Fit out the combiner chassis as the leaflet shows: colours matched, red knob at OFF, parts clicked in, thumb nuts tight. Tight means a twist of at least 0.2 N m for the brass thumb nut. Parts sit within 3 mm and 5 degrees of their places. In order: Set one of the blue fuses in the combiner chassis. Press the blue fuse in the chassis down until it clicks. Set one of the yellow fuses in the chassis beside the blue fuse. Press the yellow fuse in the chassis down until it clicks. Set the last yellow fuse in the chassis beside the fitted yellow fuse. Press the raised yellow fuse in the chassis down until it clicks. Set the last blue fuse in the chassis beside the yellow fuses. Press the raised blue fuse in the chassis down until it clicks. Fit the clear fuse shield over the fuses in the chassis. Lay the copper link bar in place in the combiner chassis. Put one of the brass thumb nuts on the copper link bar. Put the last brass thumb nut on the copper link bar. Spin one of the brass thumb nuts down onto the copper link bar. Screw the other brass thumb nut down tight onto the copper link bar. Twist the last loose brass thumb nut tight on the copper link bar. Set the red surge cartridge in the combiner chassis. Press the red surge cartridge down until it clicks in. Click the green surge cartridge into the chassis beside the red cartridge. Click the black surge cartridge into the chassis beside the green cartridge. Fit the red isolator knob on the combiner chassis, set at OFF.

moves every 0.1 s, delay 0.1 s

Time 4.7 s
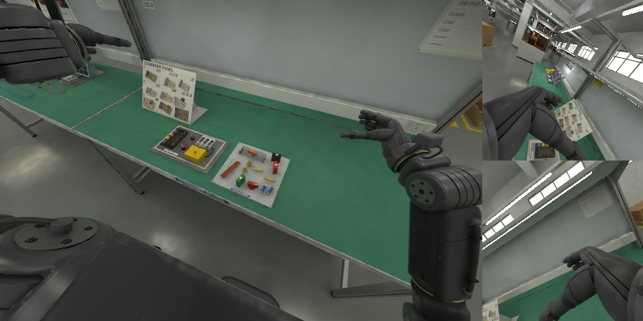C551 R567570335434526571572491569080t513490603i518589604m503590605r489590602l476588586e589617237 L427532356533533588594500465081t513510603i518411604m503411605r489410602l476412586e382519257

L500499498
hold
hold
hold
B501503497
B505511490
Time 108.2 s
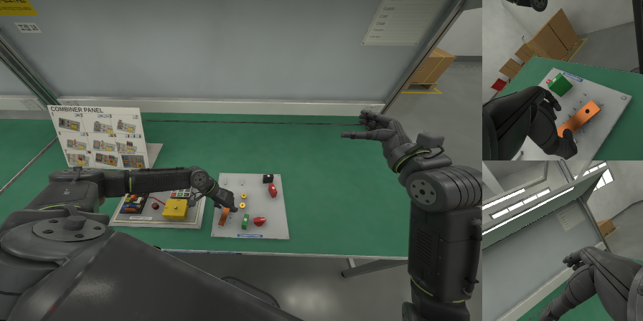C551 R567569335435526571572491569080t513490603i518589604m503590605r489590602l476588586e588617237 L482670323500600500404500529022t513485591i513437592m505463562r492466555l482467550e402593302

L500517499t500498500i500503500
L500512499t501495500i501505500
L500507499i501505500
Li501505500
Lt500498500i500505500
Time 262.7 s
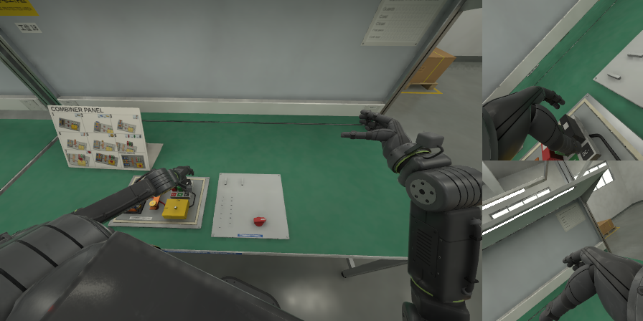C551 R567569335435526571572491569080t513490603i518589604m503590605r489590602l476588586e588617237 L442655348500600507487507401063t512496605i520421606m505420605r491466555l482467550e388598268

L521493490497522501500t500491500i500511500m500512500
L521493489497523501500t500493500i500511500m500512500
L521493489497523501500i500505500m500505500
L521493489498523501500t500497500i500505500m500504500
L521493490498522500500t501498499m500502499
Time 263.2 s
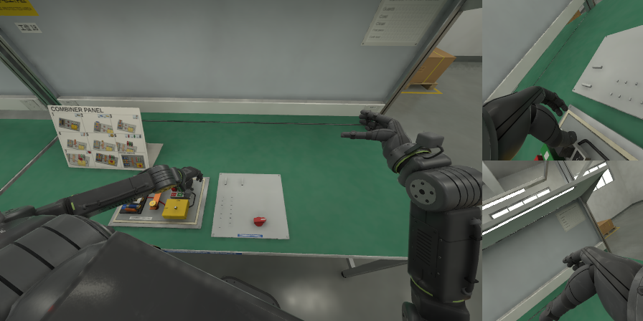C551 R567569335435526571572491569080t513490603i518589604m503590605r489590602l476588586e588617237 L452652343499600503452502412035t512484605i520437606m505437605r491466555l482467550e384588277

L520494490498522500500t501491498i499506499m500506498r500500498l500500498
L519495490498522500500t500498500i500502500m500502500r501500500l500500499
L519496489499523500500t500501501i500499500m500499501r500500501
L519496489499523501500r500500501l500500501
L520497490500523501500
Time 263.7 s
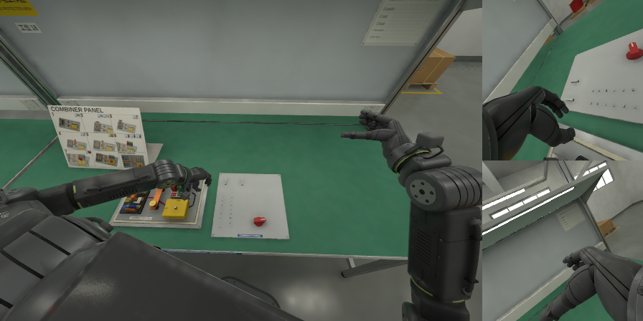C551 R567569335435526571572491569080t513490603i518589604m503590605r489590602l476588586e588617237 L460651339499600501428500431027t513480604i520441605m505441605r492466555l482467549e385584283

L519497490500522501500
L519498490500522501500
L518499490500523501500
L518499490501523502500
L518499490501523502500
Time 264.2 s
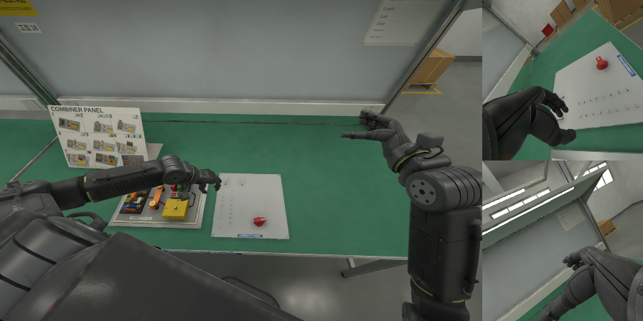C551 R567569335435526571572491569080t513490603i518589604m503590605r489590602l476588586e588617237 L469650335497600502407498463030t513482605i520440605m505439605r492466556l482467550e388586289

L518499490500522502500
L518499491500522502500
L518499491500522502500
L518499491500522502500
L517499490500522502500
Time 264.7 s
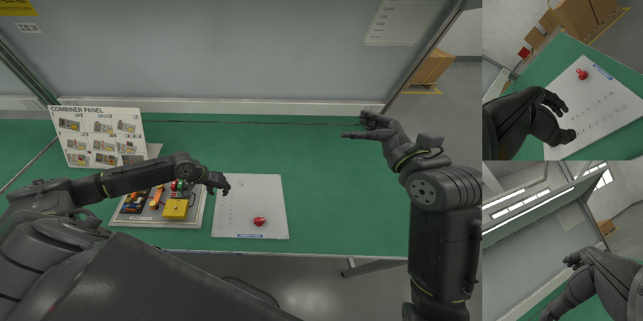C551 R567569335435526571572491569080t513490603i518589604m503590605r489590602l476588586e588617237 L477650331495600504400495496030t513482605i520440605m505439605r492466556l482467550e395591294

L518499490500522502500
L518499490500522503500
L518499491500522503500
L517500491500522503500
L518500491500523503500
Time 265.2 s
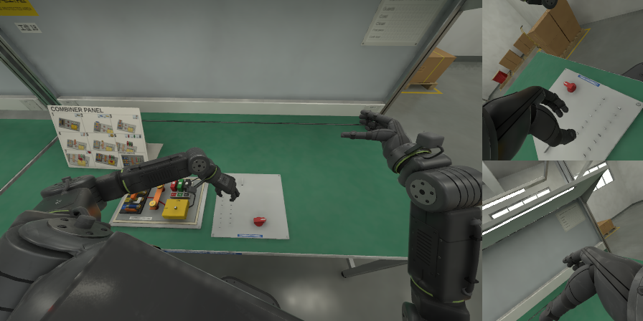C551 R567569335435526571572491569080t513490603i518589604m503590605r489590602l476588586e588617237 L485650328493600507405491530030t513482605i520440605m505439605r492466556l482467550e403597299

L518500490500522503500e524505518
L518499490500522503500e524500520
L518499490501522503500e523496521
L518500490501522502500e524495521
L519501490502522502500e524495521
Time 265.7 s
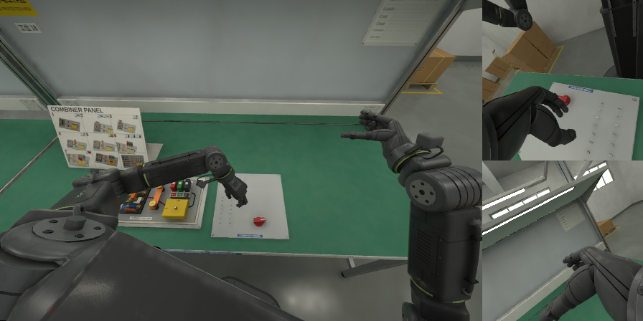C551 R567570335435526571572491569080t513490603i518589604m503590605r489590602l476588586e588617236 L492650324491599510421487560030t513482605i520440605m505439605r492466556l482467550e413597307

L519501489503522502500e525494520
L519502489504522502500e526493519
L519502489504521502500e526492518
L519502489505521502500e527492518
L519502489505521502500e528491517
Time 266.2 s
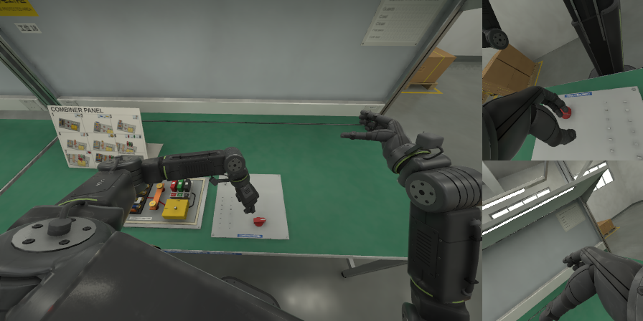C551 R567570335435526571572491569080t513490603i518589604m503590605r489590602l476588586e588617236 L501651320492598518446481582030t513482605i520440605m505439605r492466556l482467550e424594316

L519503489506521503500e530490516
L519503488506521503500e532490515
L519503488507520503500e533488515
L519503489506520503500e534488514
L517505490506519504500e535487512
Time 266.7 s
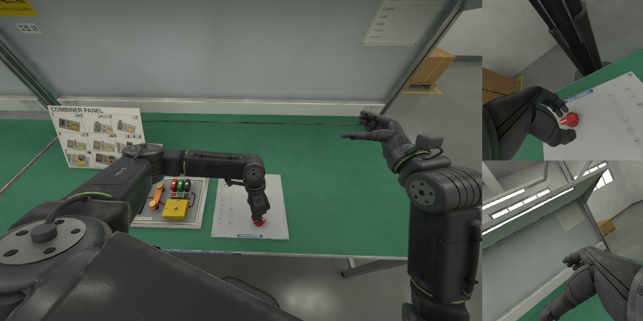C551 R567570335435526571572491569080t513490603i518589604m503590605r489590602l476588586e588617236 L509653316495596528472472592030t513482605i520440605m505439605r492466556l482467550e435591321

L515508491505517504500e533488509
L510513493504511503500e526490506
L505516496502506501500e518491505
L501512498
hold
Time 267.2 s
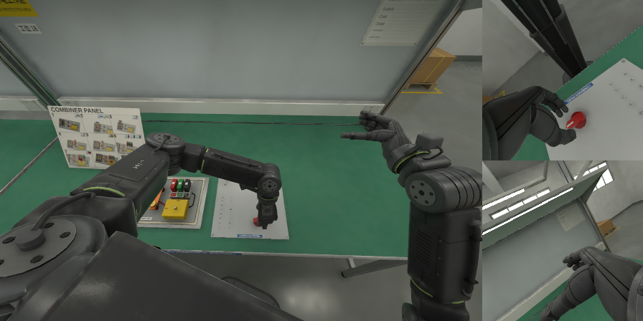C551 R567570335435525571572491569080t513490603i518589604m503590605r489590602l476588586e588617236 L515658313497594535494465593030t513482605i520440605m505439605r492466556l482467550e447586325

hold
hold
hold
L499511498
L498522498501500500500
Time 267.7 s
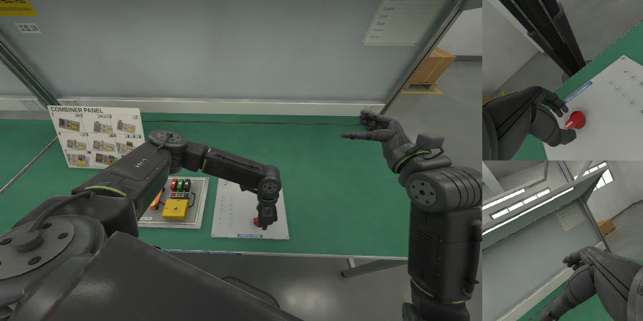C551 R567570335434525571572491569080t513490603i518589604m503590605r489590602l476588586e588617236 L515660313498594535495465593030t513482605i520440605m505439605r492466556l482467550e448585325

L497529498
L497527498t500495500i500503500m500503500
L498519498t500493500i500505500m500505500
L499511499i500505500m500505500
Lt500495500i500506500m500505500
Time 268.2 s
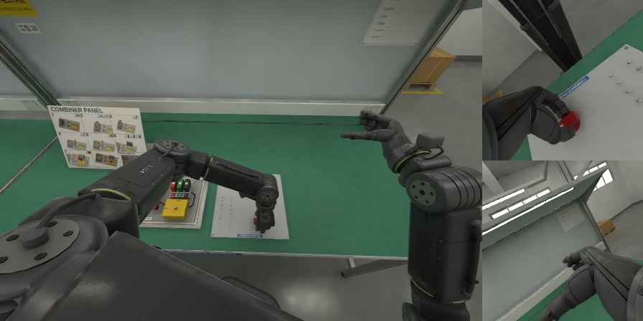C551 R567570335435526571572491569080t513490603i518589604m503590605r489590602l476588586e588617236 L514670313498593536495464593020t513476605i520444605m505444605r492466556l482467550e450591323

Lt500495500i500506500m500505500
Lt500494500i500506500m500505500
Lt500497499i500502499m500501499
Lt501490496i499504498m500503498r500500499l500500499
Lt502483494i498507497m500506497r500500497l501500498
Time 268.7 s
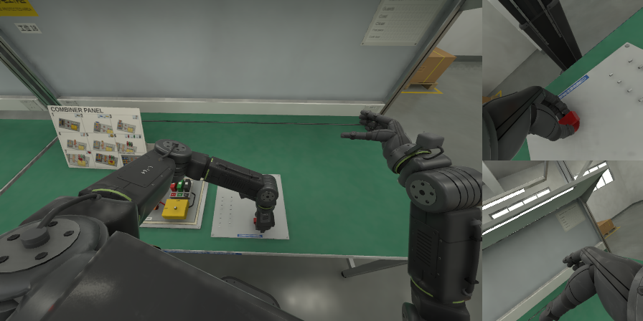C551 R567570335434525571572491569080t513490603i518589604m503590605r489590602l476588586e588617237 L514670313498593536495464593015t513475605i520447606m505447606r492466556l482467550e450591323

Lt502481493i498509497m500509497
L499498499l501500498
L499491499i499510497r500500498l500500498
L497482500500498500500m499508496r500500498
L489475501499494499500t501484494r500500498l500500498
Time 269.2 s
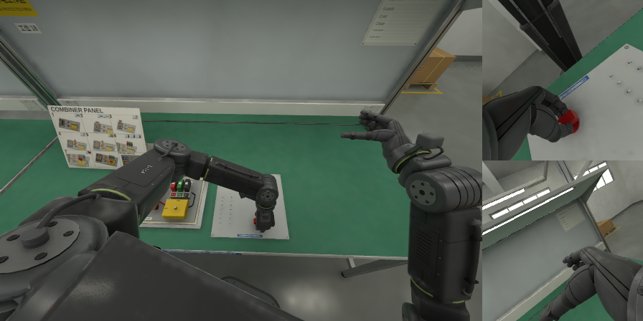C551 R567570335434525571572491569080t513490603i518589604m503590605r489590602l476588586e588617236 L514668312498593536494464593012t513472604i520448605m506447606r492466552l482467547e449590323

L479472502497490499500
L469473503495485498500r500500498l501499498
L463475504495482498500
L462477505495479498500
L463480505495479499500r500499498l500499499
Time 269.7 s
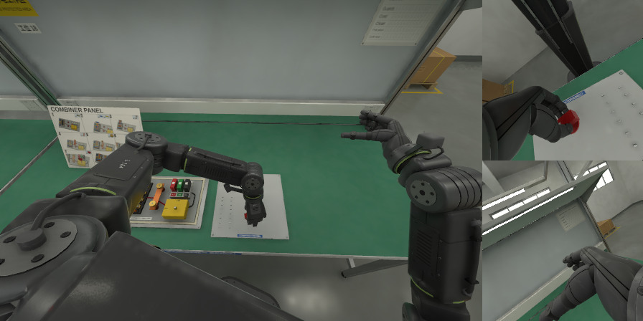C551 R567570335434525571571491569080t513490603i518589604m503590605r489590602l476588586e588617236 L503657314494595530476469592012t513472604i520448605m505447605r492466549l483466544e436585324

L467484504495478498500e458485491
L470487503496478498500
L474489503496478498500
L476491503497478498500r499499499l499499499
L478494503497479499500
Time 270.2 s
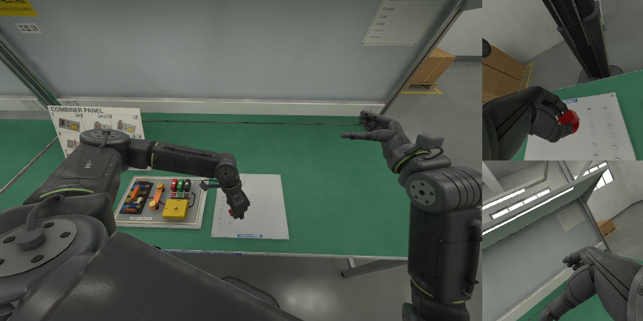C551 R567570335434526571571491569080t513490603i518589604m503590605r489590602l476588586e588617236 L489650316488597520443477579012t513472604i520448605m505447605r492465548l482465543e414578319

L479495502498478499500
L481496502498478499500
L481496502498478498500
L481497502498478499500
L481497501499478499500
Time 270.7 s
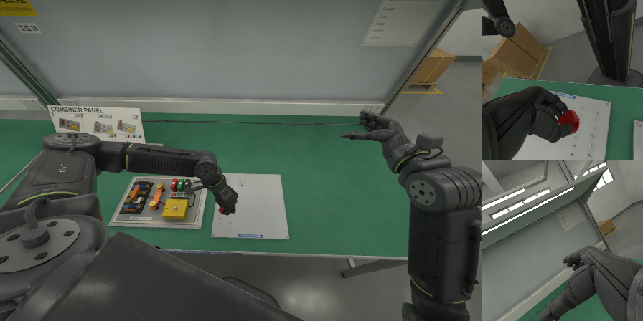C551 R567570335434526571571491569080t513490603i518589604m503590605r489590602l476588586e588617236 L480649317485598512419480556012t513472604i520448605m505447605r491465547l481465543e402575312

L482497501499478500500
L482496502499478500500
L482496502499478500500t503484495m500509496r500499500
L482496502499478500500
L482497501499478501500
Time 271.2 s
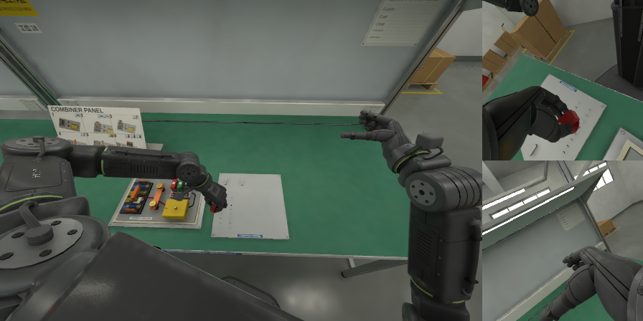C551 R567570335434526571571491569080t513490603i518589604m503590605r489590602l476588586e588617236 L472648318482598506406481529012t513472604i520448605m506447605r491464547l481465543e395571306

L482497501499478501500
L482496501500478502500
L482496502500478502500
L482497502500478502500
L482497502500478502500
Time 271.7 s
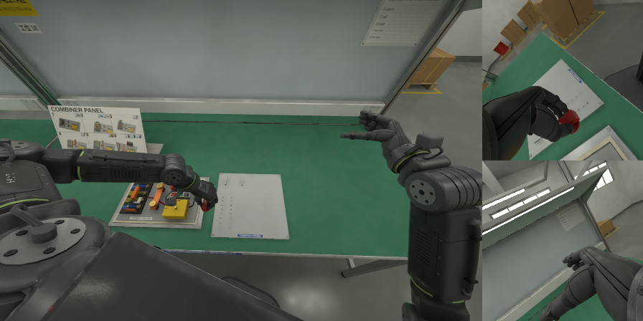C551 R567570335434526571571491569080t513490603i518589604m503590605r489590602l476588586e588617237 L463646319479598497402479493012t513472604i521448605m506447605r491464547l481465543e387566298

L482497502500478502500
L482497501500478502500
L483498502500478502500
L483499502500478502500
L484499501500479501500
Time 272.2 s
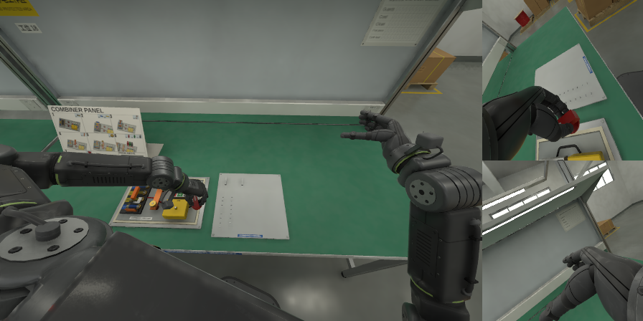C551 R567570335434526571571491569080t513490603i518589604m503590605r489590602l476588586e588617237 L456645320479597490411476461012t513472604i521448605m506447605r491464547l481465543e383562292

L483500501500479501500
L484500501499478500500
L484501501499478500500
L484502501499478500500
L485502501499478500500
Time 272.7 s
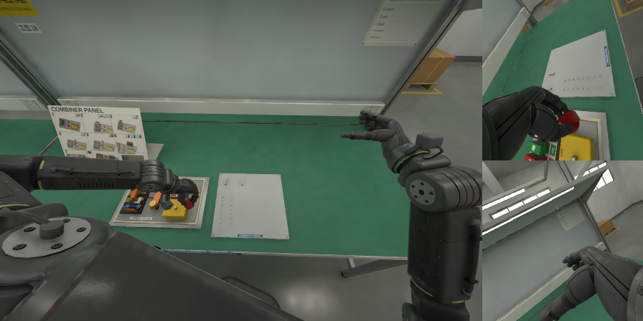C551 R567570335434526571572491569080t513490603i518589604m503590605r489590602l476588586e588617237 L449646321483597483427475436012t513472604i521448605m506447605r491464547l481465543e381559288

L485502501499478500500
L485502501498478500500
L485502501498479501500
L485502502498479502500
L485501502497479502500
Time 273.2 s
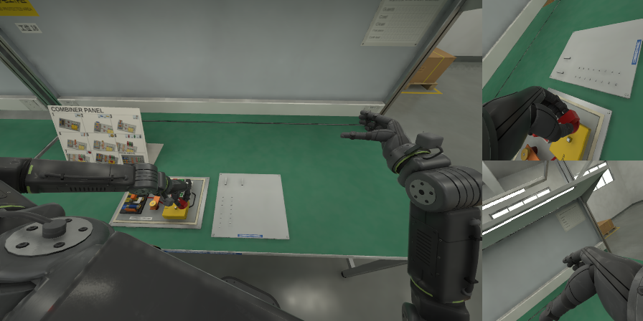C551 R567570335435526571572491569080t513490603i518589604m503590605r489590602l476588586e588617237 L442647322490596474455473415012t513472604i521448605m506447605r491464547l481465543e379556285

L485501501497478502500
L485502501497478502500
L485502501497479502500
L486504501496480503500
L487505501496482503500
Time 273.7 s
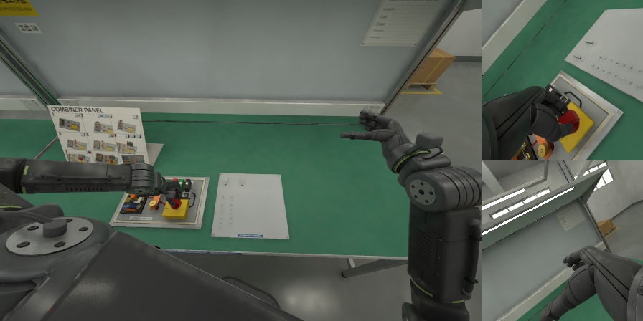C551 R567570335435526571572491569080t513490603i518589604m503590605r489590602l476588586e588617237 L435648322497594467485467407012t513472604i521448605m506447605r491464547l481465543e379556284

L492509500497487502500
L495512500499493501500
hold
hold
L500501498
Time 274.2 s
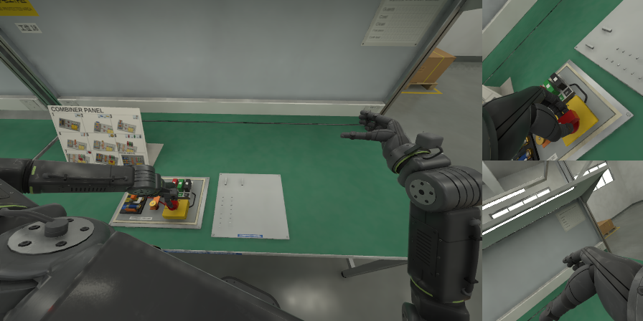C551 R567570335435526571572491569080t513490603i518589604m503590605r489590602l476588586e588617237 L433652323499593464497464407012t513472604i521448605m506447605r491464547l481465543e380557286

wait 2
L501499499
hold
L501500499502499500500t503476490i497515494m499513494
L501501499506499500500t503472487i497517493m498515493
L501502498510499499500t504471486i497518492m498516492
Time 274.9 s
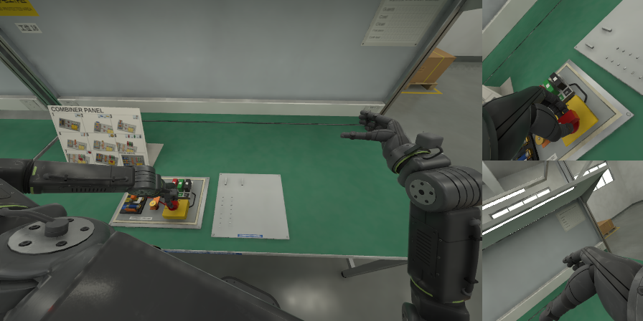C551 R567570335435526571572491569080t513490603i518589604m503590605r489590602l476588586e588617237 L433653323499594466497466406011t513472604i520448605m506448605r491464547l481465543e380557286

L502502498512499499500
L502502497510499499500i496517493m501514493
hold
hold
hold
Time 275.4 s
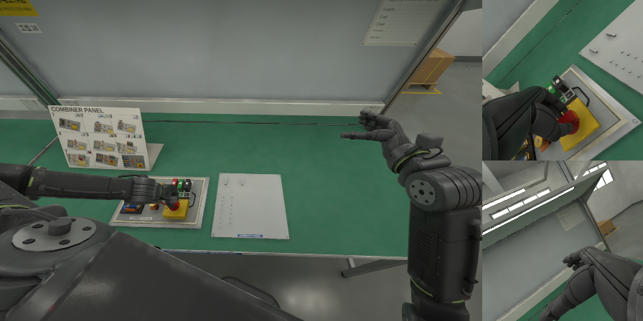C551 R567570335435526571572491569080t513490603i518589604m503590605r489590602l476588586e588617237 L433654323501598478498478402011t514472604i519448605m505449605r491464547l481465543e379557285

hold
hold
Lt502471486i498518492
L501499499
hold
hold
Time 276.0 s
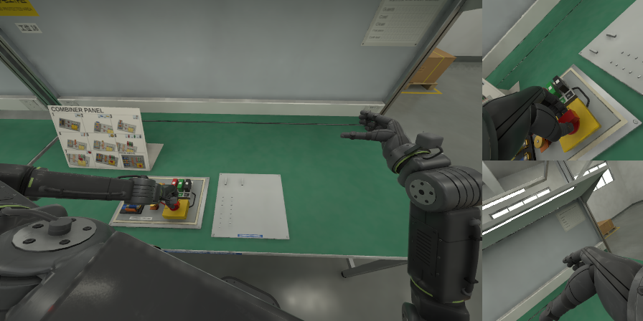C551 R567570335435526571572491569080t513490603i518589604m503590605r489590602l476588586e588617237 L433654323501598478498478402011t514472604i519448605m505449605r491464547l481465543e379557285

L501501498501502500500
L501503498502504500500
L500505498503505500500
L500505498503505500500
L500505498t501471486
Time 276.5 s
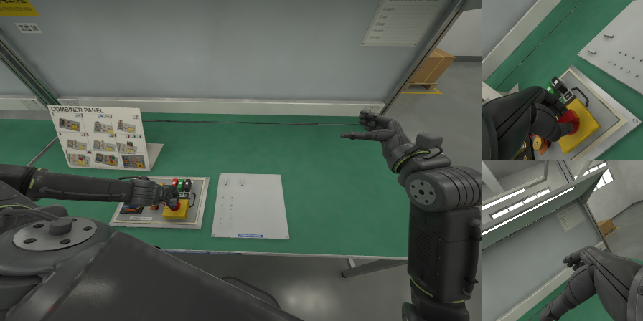C551 R567570335435526571572491569080t513490603i518589604m503590605r489590602l476588586e588617237 L433655323500598481494481402011t514471604i519448605m505449605r491464547l481465543e379558285

L500505499
L501505499
L501505499
hold
hold
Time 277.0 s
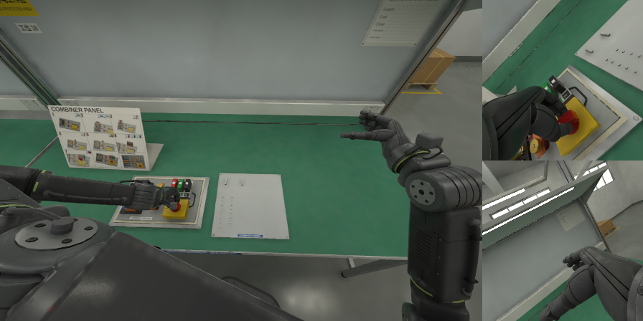C551 R567570335435526571572491569080t513490603i518589604m503590605r489590602l476588586e588617237 L433658323500598482492482402011t512471604i519448605m505448605r491464547l481465543e380559286

hold
L500500499501498500500
L500499499502496500500
L500500499
hold
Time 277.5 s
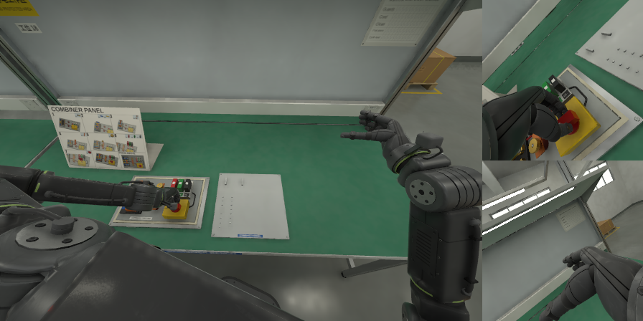C551 R567570335435526571572491569080t513490603i518589604m503590605r489590602l476588586e588617237 L433658323500599483495483402011t512471604i519448605m505448605r491464547l481465543e380560286

L501501499500500501500
hold
hold
hold
L500502498500499500500
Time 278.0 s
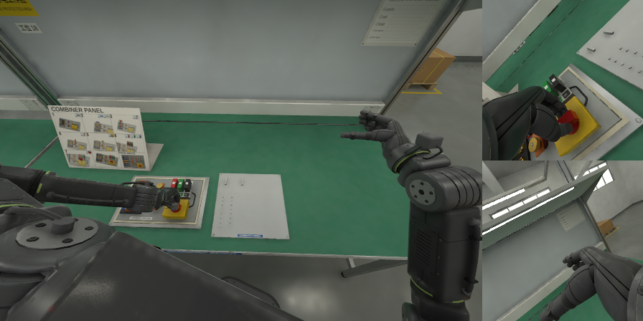C551 R567570335435526571572491569080t513490603i518589604m503590605r489590602l476588586e588617237 L433659323499599483495483402011t512471604i519448605m505448605r491464547l481465543e380560287

L500505498
L500508498
L500508499501499501500i498517493m499515492
hold
L500507498
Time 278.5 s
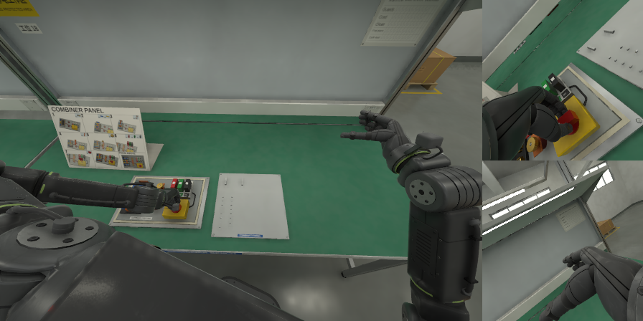C551 R567570335435525571572491569080t513490603i518589604m503590605r489590602l476588586e588617237 L433660323499599484497484401010t512472604i519449605m505449604r491464547l481465543e381562288

hold
hold
Lt505469484i499515494m499513494
L499504498t504476490i499511496m499510496
L499501498t501491498i499504499m500504499
L500497498t500501500i499500500m501500500
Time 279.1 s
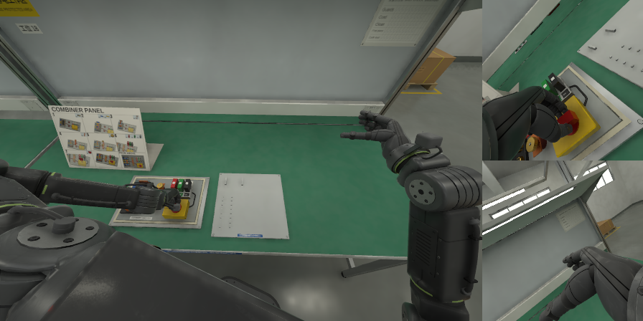C551 R567570335434526571572491569080t513490603i518589604m503590605r489590602l476588586e588617237 L433660323499599484497484401011t512472604i520449605m505449604r491464547l481465543e381562288

Lt500501500i499499500m501499500
L500496498t500502500i499498500m500499500
L500489498t500502500i500498500m500498500
L500479498m500498499
L501467498t500508500i500493500m500492500r500500501l500500501
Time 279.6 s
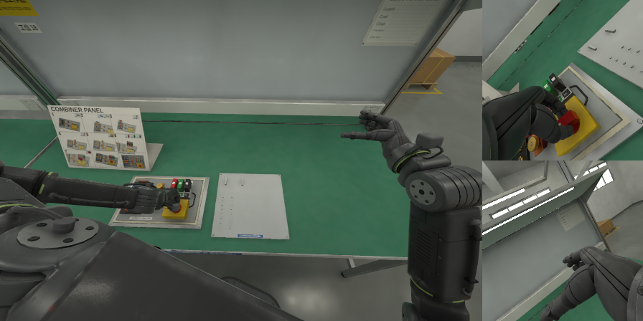C551 R567570335435526571572491569080t513490603i518589604m503590605r489590602l476588586e589617236 L433659322499599484497483401017t512475604i518446605m506446605r491464547l481465543e380561287

Re501500500 L500459498t500513500i500487500m500487501r500502505l501502503e491479479
L500452499t501517500i501482500m500483501r500501503l501502505
L500450499t501518500i501481500m500482500r500501505l500501503
L501456498t501518500i501482500m500482500r500501504l501502503
L501465498t500514500i500488500m500487500r500501504l501501502
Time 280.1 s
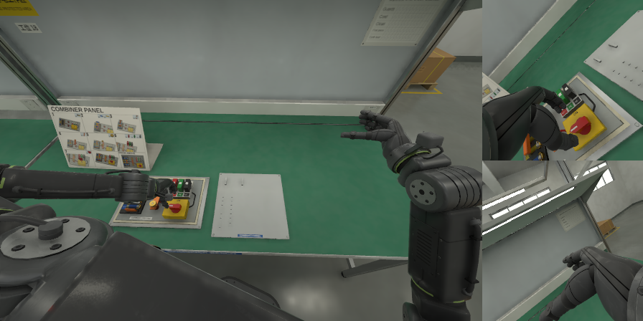C551 R567570335434526571572491569080t513490603i518589604m503590605r489590602l476588586e589617237 L433639323499599484497484401060t512496605i520424606m506424605r491466552l481467547e376549276

L501479499m500494500r500500502
Li500499500r500500501l500500501
hold
L500499499l500500501
hold
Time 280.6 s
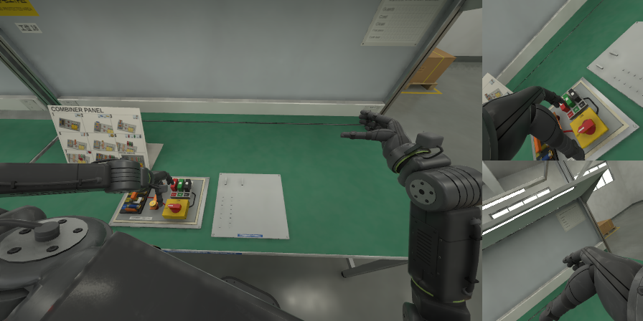C551 R567570335435526571572491569080t513490603i518589604m503590605r489590602l476588586e589617237 L433632323499599484497484401079t512507604i520415606m506415605r491466555l482468549e376547274

hold
hold
hold
hold
hold
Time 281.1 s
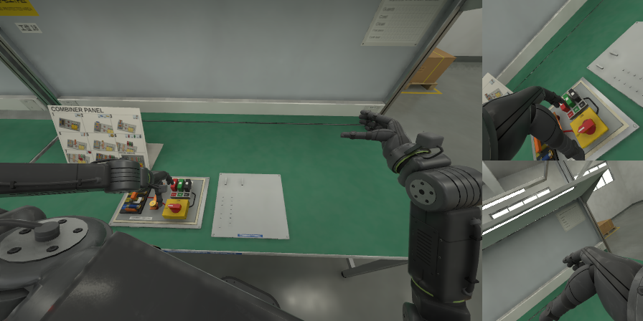C551 R567570335435526571572491569080t513490603i518589604m503590605r489590602l476588586e589617237 L433632323499599484497484401079t512507604i520415606m506415605r491466555l482468550e376547273

hold
hold
hold
hold
hold
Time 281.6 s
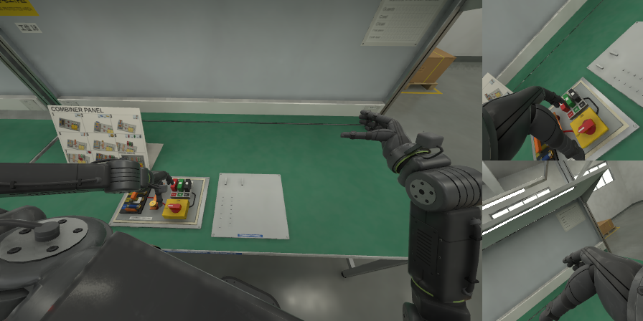C551 R567570335435526571572491569080t513490603i518589604m503590605r489590602l476588586e589617237 L433632323499599484497484401079t512507604i520415606m506415605r491466555l482468550e376547273

done
